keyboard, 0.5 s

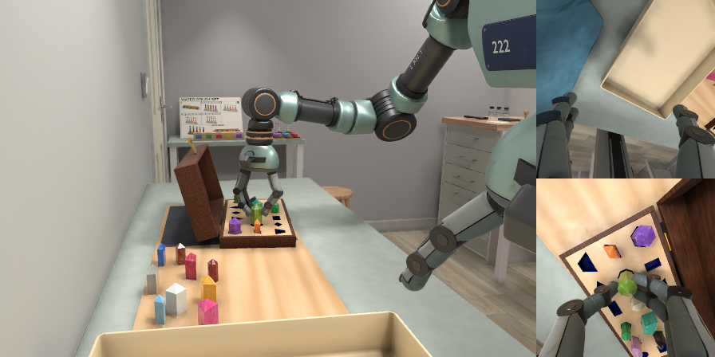R -23 276 945, -3 100 -1, -94 -2 34, 17, tips 0 -17 146, 12 18 148, -12 16 146. L 161 159 255, -4 97 26, -64 -22 74, 126, tips 0 75 145, 12 -74 147, -12 -74 147. Base. Camera 348, 0 21 98, 100 0 0

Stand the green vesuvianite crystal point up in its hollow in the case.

R> f15 x15
